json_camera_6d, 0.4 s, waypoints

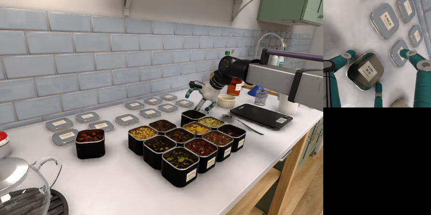R 154 -4 875, -41 59 70, 41 -56 72, 109, tips 0 -60 146, 55 31 147, -53 36 146. Camera 1242, 4 -93 -37
{"arm": {"position": [0.154, -0.004, 0.875], "rotation": [-0.813, -0.583, 0.012, 0.414, -0.563, 0.716], "gripper": 0.109, "thumb": [0.000, -0.060, 0.146], "index": [0.055, 0.031, 0.147], "middle": [-0.053, 0.036, 0.146]}}

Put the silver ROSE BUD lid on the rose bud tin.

{"arm": {"position": [0.154, -0.004, 0.878], "rotation": [-0.820, -0.573, -0.002, 0.401, -0.575, 0.713], "gripper": 0.088, "thumb": [0.000, -0.050, 0.147], "index": [0.045, 0.026, 0.147], "middle": [-0.043, 0.025, 0.147]}}
